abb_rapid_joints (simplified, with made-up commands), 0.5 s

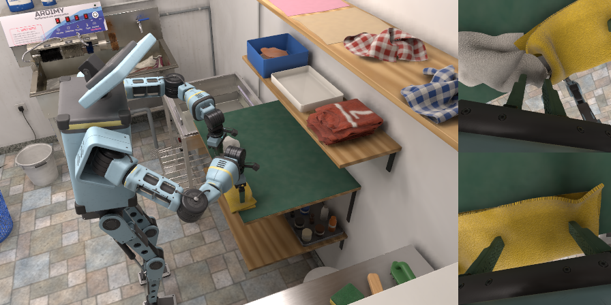R joints 65 37 -65 90 -117 93 47, 484 -223 905, 1 0 -100, 0 -100 0, 110. L joints 91 8 -95 80 80 -85 33, 466 -9 959, 5 4 -100, -65 -76 -6, 28. Torso joints 512. Base. Camera 152 -1346 2092, 20 74 -64, 95 -30 -5
T_ROB_R: MoveAbsJ [65.1,36.9,-64.9,90.5,-116.6,92.5,47.2], v10, fine, tool0;
T_ROB_R: g_MoveTo 110.0;
T_ROB_L: MoveAbsJ [90.9,7.5,-94.6,80.2,79.7,-84.5,33.3], v10, fine, tool0;
T_ROB_L: g_MoveTo 27.8;
Set_torso [512.5];
Set_base [0.0,0.0,0.0];

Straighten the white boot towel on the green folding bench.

T_ROB_R: MoveAbsJ [65.0,37.0,-64.9,90.5,-116.5,92.6,47.2], v10, fine, tool0;
T_ROB_L: MoveAbsJ [89.4,7.4,-93.6,78.5,81.6,-83.0,18.9], v30, fine, tool0;
Set_base [0.0,0.2,0.0];
